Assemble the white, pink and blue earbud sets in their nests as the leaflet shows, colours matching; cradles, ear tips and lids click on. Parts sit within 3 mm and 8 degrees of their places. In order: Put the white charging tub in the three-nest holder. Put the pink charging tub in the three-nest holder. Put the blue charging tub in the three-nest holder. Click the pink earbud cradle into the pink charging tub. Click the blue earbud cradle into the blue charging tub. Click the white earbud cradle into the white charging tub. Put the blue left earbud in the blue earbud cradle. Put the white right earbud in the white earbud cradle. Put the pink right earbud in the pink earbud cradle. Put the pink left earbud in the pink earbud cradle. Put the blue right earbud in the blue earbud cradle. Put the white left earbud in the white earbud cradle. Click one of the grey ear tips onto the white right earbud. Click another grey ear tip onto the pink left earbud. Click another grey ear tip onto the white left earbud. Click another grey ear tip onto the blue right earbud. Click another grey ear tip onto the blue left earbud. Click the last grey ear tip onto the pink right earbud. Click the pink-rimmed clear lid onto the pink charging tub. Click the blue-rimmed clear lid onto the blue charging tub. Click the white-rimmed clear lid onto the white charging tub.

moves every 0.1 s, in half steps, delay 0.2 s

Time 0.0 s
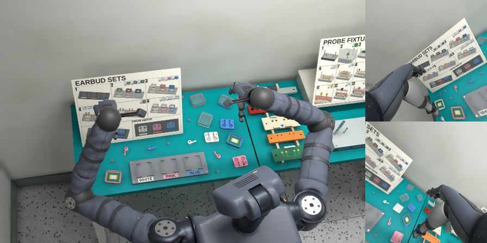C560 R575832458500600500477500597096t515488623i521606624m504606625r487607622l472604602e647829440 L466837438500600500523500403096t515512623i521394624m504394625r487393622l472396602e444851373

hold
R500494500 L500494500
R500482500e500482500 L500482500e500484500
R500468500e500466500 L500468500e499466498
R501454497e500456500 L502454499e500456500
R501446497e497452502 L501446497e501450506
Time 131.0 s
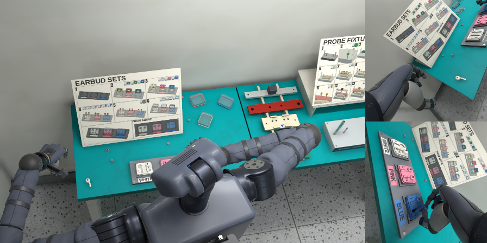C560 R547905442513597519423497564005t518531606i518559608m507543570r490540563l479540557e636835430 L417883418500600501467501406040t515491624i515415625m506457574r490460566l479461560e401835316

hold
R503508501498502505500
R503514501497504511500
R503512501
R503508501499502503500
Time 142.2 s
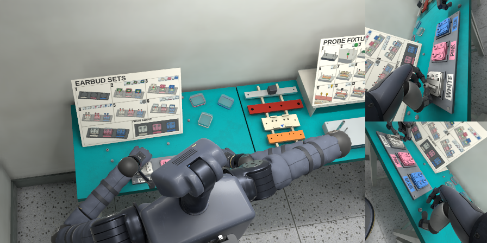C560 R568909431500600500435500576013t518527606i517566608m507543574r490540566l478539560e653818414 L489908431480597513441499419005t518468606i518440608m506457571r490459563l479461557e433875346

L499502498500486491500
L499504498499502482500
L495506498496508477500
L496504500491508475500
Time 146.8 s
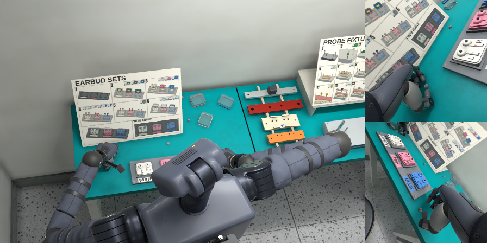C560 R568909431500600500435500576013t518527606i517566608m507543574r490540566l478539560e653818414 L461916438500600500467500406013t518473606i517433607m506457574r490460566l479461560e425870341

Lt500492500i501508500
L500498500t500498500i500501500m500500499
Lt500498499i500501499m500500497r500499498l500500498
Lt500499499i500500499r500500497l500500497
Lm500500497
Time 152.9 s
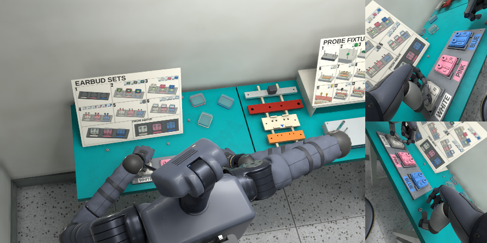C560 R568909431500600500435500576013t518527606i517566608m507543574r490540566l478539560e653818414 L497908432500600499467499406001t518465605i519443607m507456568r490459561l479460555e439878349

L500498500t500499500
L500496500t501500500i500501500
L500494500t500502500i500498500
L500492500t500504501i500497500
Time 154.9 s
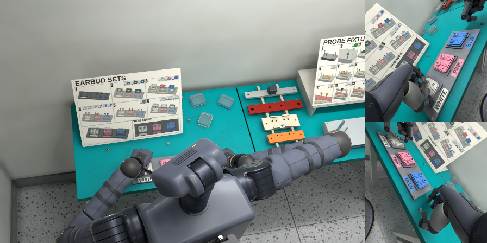C560 R568909431500600500435500576013t518527606i517566608m507543574r490540566l478539560e653818414 L496907428500600501467501406006t518468606i518438607m507456574r490460566l479461559e437878345

L510478513i498494501
L522478531i500499499
L535488554i500501498
L546498573
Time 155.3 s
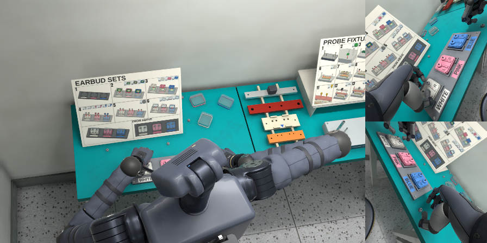C560 R568909431500600500435500576013t518527606i517566608m507543574r490540566l478539560e653818414 L497903430500600500467500406013t518472607i517432609m507456574r490460566l479461559e439878350

L553514583i500501499
L555526586
L551524579
L543516568e545484555
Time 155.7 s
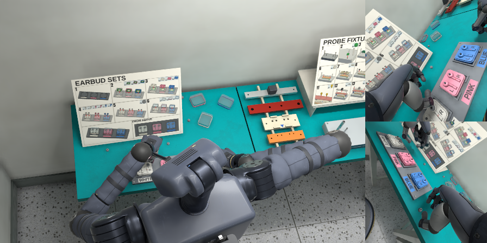C560 R568909431500600500435500576013t518527606i517566608m507543574r490540566l478539560e653818414 L507904446500600499467499406013t518472607i517433608m507456574r490460566l479461559e451877366

L533514550
L520514532
L509508516
hold
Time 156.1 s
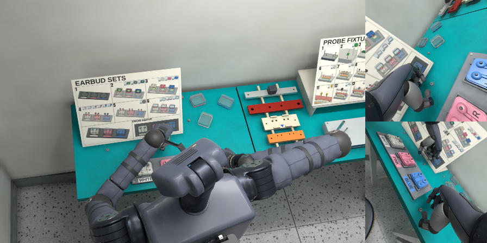C560 R568909431500600500435500576013t518527606i517566608m507543574r490540566l478539560e653818414 L515908458500600499467499406013t518472607i517433608m507456574r490460566l479461559e458875374

hold
hold
hold
hold
hold
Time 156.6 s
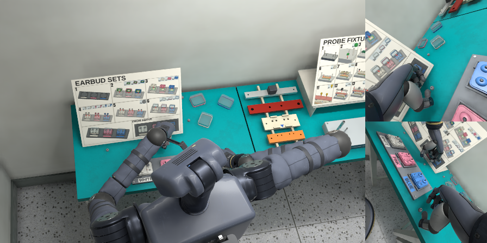C560 R568909431500600500435500576013t518527606i517566608m507543574r490540566l478539560e653818414 L517909460500600500467500406013t518472607i517433608m507456574r490460566l479461559e459875375

L500512500
L502524499
L502530499
L500528500
L500522500
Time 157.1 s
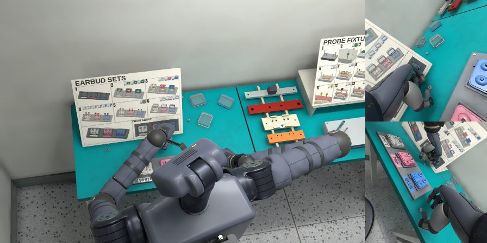C560 R568909431500600500435500576013t518527606i517566608m507543574r490540566l478539560e653818414 L517912460500600500467500406013t518472607i517433608m507456574r490460566l479461559e460875375

L500514500
L500506500
hold
hold
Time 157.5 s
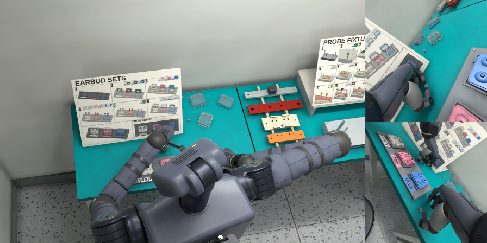C560 R568909431500600500435500576013t518527606i517566608m507543574r490540566l478539560e653818414 L517916460500600500467500406012t518472607i517433607m507456574r490460566l479461559e461876373

Lt500495500i501508501
L499498498i501510501
Li501505500
Li501504500
hold
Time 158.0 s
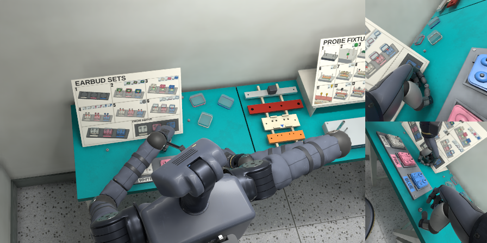C560 R568909431500600500435500576013t518527606i517566608m507543574r490540566l478539560e653818414 L517916460500600500467500406004t518468607i518441608m507456574r490460566l479461559e460876373

Lt500498500i500502500
Lt500496499i500500499
Lt500500499i500502499
Lt500499498i500504498m500500498r500500498l500500499
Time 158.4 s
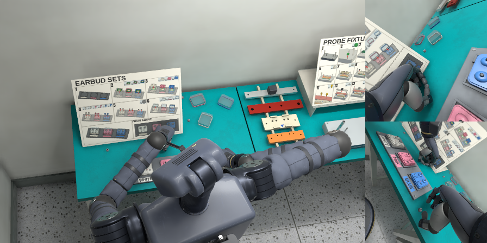C560 R568909431500600500435500576013t518527606i517566608m507543574r490540566l478539560e653818414 L517916460500600500467500406002t518467607i519443608m507456574r490460566l479461559e460876373

Lt500500499m500500497r500500497l500500498
Lt500499499m500500497l500500497
Lm500500497r500499497
Lm500500497l500499498
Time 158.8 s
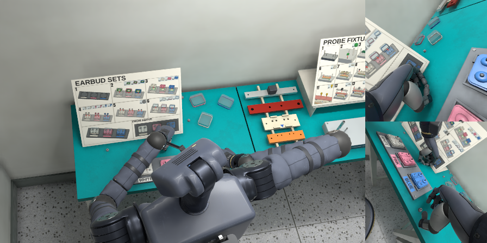C560 R568909431500600500435500576013t518527606i517566608m507543574r490540566l478539560e653818414 L517916460500600500467500406002t518467606i519443608m507456572r490460564l479461558e460876373

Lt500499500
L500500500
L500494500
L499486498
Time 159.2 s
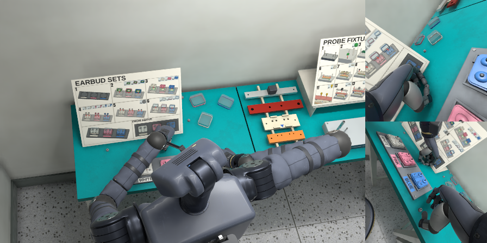C560 R568909431500600500435500576013t518527606i517566608m507543574r490540566l478539560e653818414 L517916460500600500467500406001t518466606i519444608m507456569r490459561l478460555e460876373

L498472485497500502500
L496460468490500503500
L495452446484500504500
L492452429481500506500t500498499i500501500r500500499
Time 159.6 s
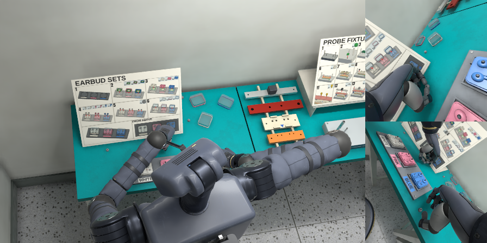C560 R568909431500600500435500576013t518527606i517566608m507543574r490540566l478539560e653818414 L517912458499600498467498406001t518466607i519444608m507456568r490459561l478460555e460876374

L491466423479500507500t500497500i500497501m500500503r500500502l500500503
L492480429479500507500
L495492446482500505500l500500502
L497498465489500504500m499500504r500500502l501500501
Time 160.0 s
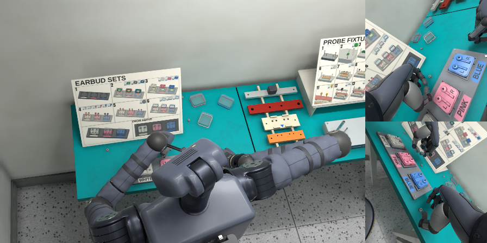C560 R568909431500600500435500576013t518527606i517566608m507543574r490540566l478539560e653818414 L515903440494598483468482407000t518463606i519443608m507457571r490459563l478460557e457876371

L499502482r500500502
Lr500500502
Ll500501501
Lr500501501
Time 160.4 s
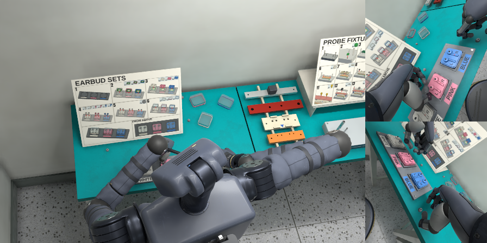C560 R568909431500600500435500576013t518527606i517566608m507543574r490540566l478539560e653818414 L514903436493597478468477408000t518463606i519443608m506457574r490459565l479460558e456877370

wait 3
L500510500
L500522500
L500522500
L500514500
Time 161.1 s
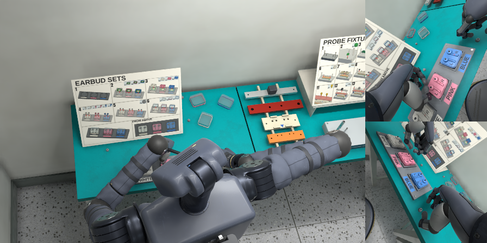C560 R568909431500600500435500576013t518527606i517566608m507543574r490540566l478539560e653818414 L514904436493597478468477408000t518463606i519443608m506457574r490460566l478461559e456877370

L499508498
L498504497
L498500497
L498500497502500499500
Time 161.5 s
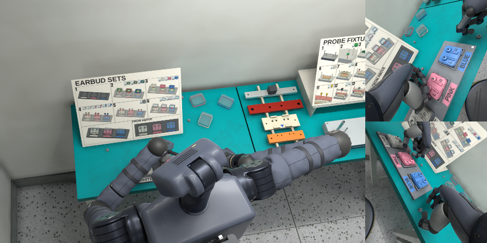C560 R568909431500600500435500576013t518527606i517566608m507543574r490540566l478539560e653818414 L514907436493597478468477408000t518463606i519443608m506457574r490460566l478461559e456878369

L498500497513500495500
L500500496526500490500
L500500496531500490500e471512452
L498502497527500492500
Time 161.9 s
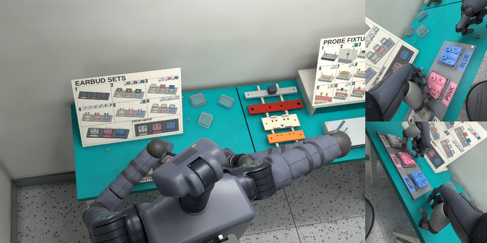C560 R568909431500600500435500576013t518527606i517566608m507543574r490540566l478539560e653818414 L514907435495599485468484407000t518463606i519443608m506457574r490460566l478461559e454879363

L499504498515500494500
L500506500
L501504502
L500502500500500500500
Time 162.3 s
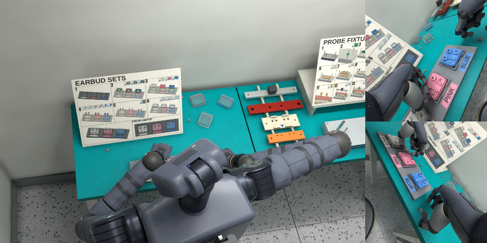C560 R568909431500600500435500576013t518527606i517566608m507543574r490540566l478539560e653818414 L514908435501600500467501406000t518463606i519443608m506457574r490460566l478461559e450881357

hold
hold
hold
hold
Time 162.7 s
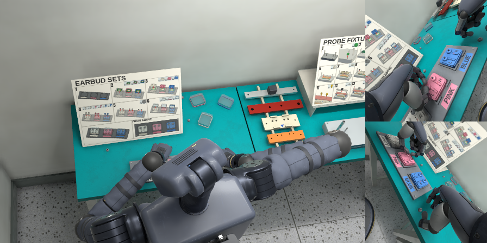C560 R568909431500600500435500576013t518527606i517566608m507543574r490540566l478539560e653818414 L514908435501600500467501406000t518463606i519443608m506457574r490460566l478461559e450881357

hold
L500498500t500506501i499495500
L500494500
L500492500t500505500
L500492500
L501488497
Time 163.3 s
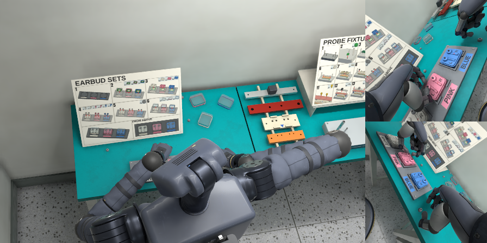C560 R568909431500600500435500576013t518527606i517566608m507543574r490540566l478539560e653818414 L514907435501600500467501406005t518468607i518438608m506457574r490460566l478461559e450881358

L498488492
L495492482
L491498475498500501500
L495504482
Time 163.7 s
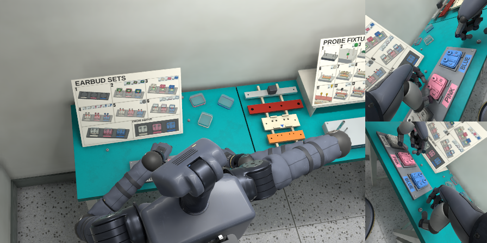C560 R568909431500600500435500576013t518527606i517566608m507543574r490540566l478539560e653818414 L514905434501600501467501406007t518469606i518438608m506457574r490460566l478461559e450880358

L499508494
L500512500
L500512500
hold
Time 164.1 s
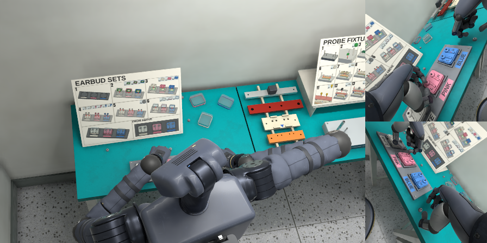C560 R568909431500600500435500576013t518527606i517566608m507543574r490540566l478539560e653818414 L513906431500600500467500406007t518469606i518438608m506457574r490460566l478461559e448881355

hold
hold
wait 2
L500490500t500504500i499495500
L497480504500502500500i499494500
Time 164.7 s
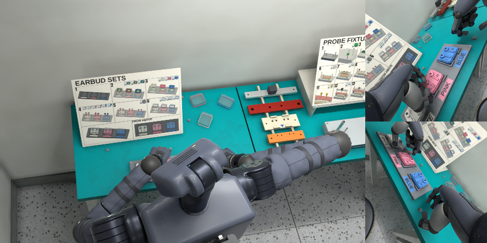C560 R568909431500600500435500576013t518527606i517566608m507543574r490540566l478539560e653818414 L513907431500600500467500406007t518469606i518438608m506457574r490460566l478461559e448881354

L492484518500510500500i499496500
L487494535500520500500
L489506561500534500500i500501500
L498512582500546500500
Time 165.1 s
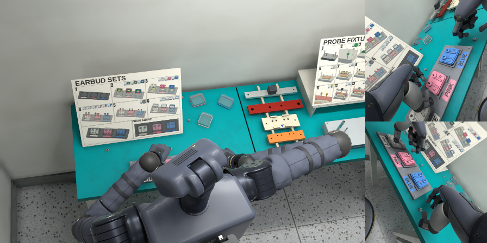C560 R568909431500600500435500576013t518527606i517566608m507543574r490540566l478539560e653818414 L511904435500600500460500408013t518472606i517433608m506457574r490460566l478461559e446879359

L520512581502548499500
L542510566502544499500
L543512545502534499500
L534512524502522499500
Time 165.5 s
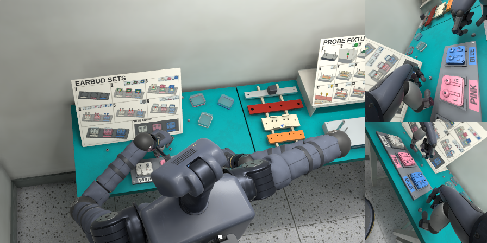C560 R568909431500600500435500576013t518527606i517566608m507543574r490540566l478539560e653818414 L515907451500600500431500427013t518473606i517433608m506457574r490460566l478461559e447871374

L517508509502510499500
hold
hold
L502500499
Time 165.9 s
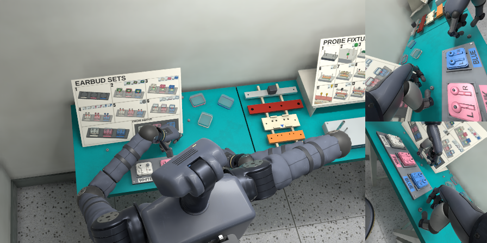C560 R568909431500600500435500576013t518527606i517566608m507543574r490540566l478539560e653818414 L520909455500600500424500435013t518473606i517433608m506457574r490460566l478461559e450869379

hold
hold
hold
L500512500
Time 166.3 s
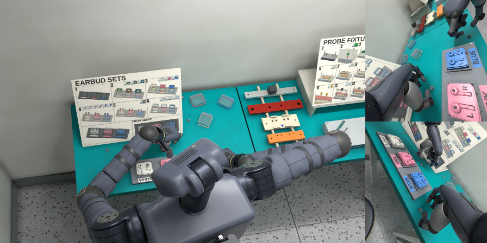C560 R568909431500600500435500576013t518527606i517566608m507543574r490540566l478539560e653818414 L520909454500600501424501434013t518473606i517433608m506457574r490460566l478461559e451869379

L502524499
L502530499498502501500
L500528500
L500520500
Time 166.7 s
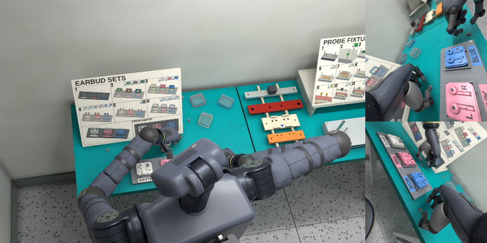C560 R568909431500600500435500576013t518527606i517566608m507543574r490540566l478539560e653818414 L520913454500600500424500435013t518473606i517433608m506457574r490460566l478461559e452870378

L499514498
hold
hold
hold
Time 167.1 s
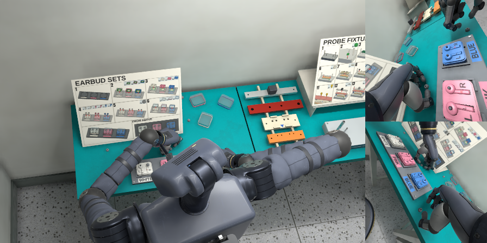C560 R568909431500600500435500576013t518527606i517566608m507543574r490540566l478539560e653818414 L520916454500600500424500435013t518473606i517433608m506457574r490460566l478461559e452871377

Lt500495500i501508500
L500498500i501510500
Li501505500
Li501504500
Li500502500
Lt500498500
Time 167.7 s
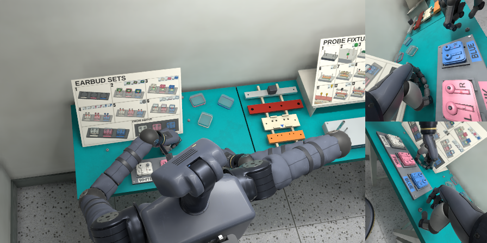C560 R568909431500600500435500576013t518527606i517566608m507543574r490540566l478539560e653818414 L520916454500600500424500435004t518468606i518441608m506457574r490460566l478461559e452871377

Lt500497500
Lt500499500
Lt500499499i500503499m500500498r500500499l501500499
Lm500500497r500500497l501500498
Lt500498499m500500497l501500497
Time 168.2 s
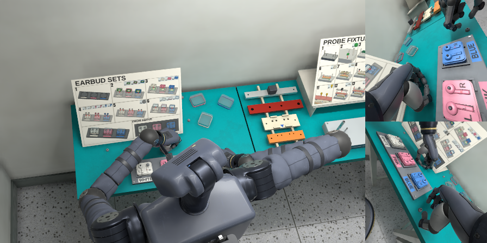C560 R568909431500600500435500576013t518527606i517566608m507543574r490540566l478539560e653818414 L520916454500600500424500435002t518466606i518442608m506457574r490460566l478461559e452871377

Lm500500497r500500497
Li500503499r500499498l500499498
Lm500500498
Lr500499499
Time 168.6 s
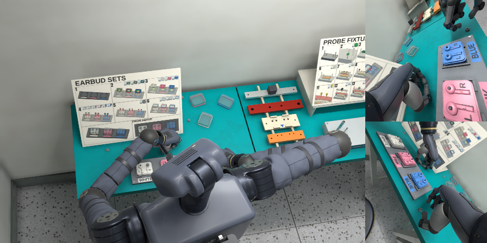C560 R568909431500600500435500576013t518527606i517566608m507543574r490540566l478539560e653818414 L520916454500600500424500435001t518466606i518443608m506457570r490460562l479461556e452871377

L498494501
L499486498500498500500
L496472489497492502500
L493460474494486506500
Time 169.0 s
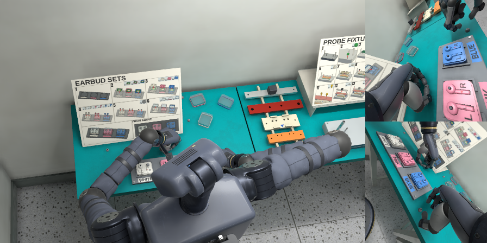C560 R568909431500600500435500576013t518527606i517566608m507543574r490540566l478539560e653818414 L520915454500600500424500435001t518466606i518444608m506457569r490459561l479460555e452871378

L490452457488478511500
L487454443483470514500
L486466442483468514500
L486480446482472512500
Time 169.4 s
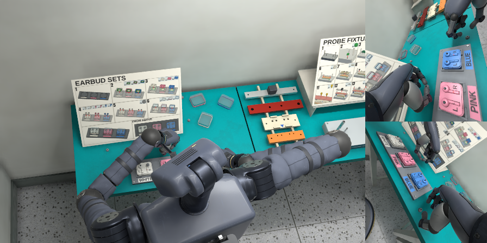C560 R568909431500600500435500576013t518527606i517566608m507543574r490540566l478539560e653818414 L517905445494599491436489424001t518466606i518444608m506457569r490459561l479460555e450871376

L491492459485478511500
L494498473490486506500
L497500486495494503500
hold
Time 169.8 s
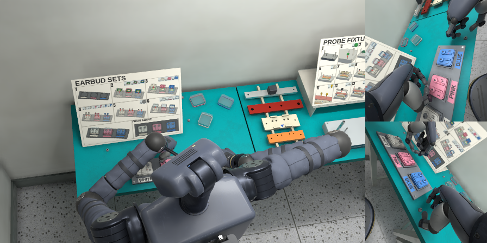C560 R568909431500600500435500576013t518527606i517566608m507543574r490540566l478539560e653818414 L515902436489597480451477416001t518466606i518444608m506457569r490459561l479460555e450872375

L500502500498500501500
hold
L500500500
hold
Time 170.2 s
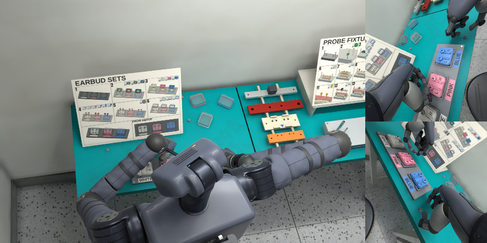C560 R568909431500600500435500576013t518527606i517566608m507543574r490540566l478539560e653818414 L515903435489597479452476416001t518466606i518444608m506457569r490459561l479460555e450872375

hold
L500510500503500496500
L500520500502498492500
L499522498
L499514498
